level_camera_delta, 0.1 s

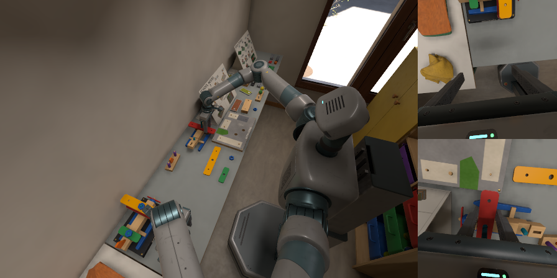R -14 971 927, 0 100 0, -41 0 -91, 44. L -104 754 167, 0 100 0, 36 0 93, 128. Base. Camera 1052, 0 76 65, 100 0 0

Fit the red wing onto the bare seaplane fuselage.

R500504501500500500490 L500500500 B500500500
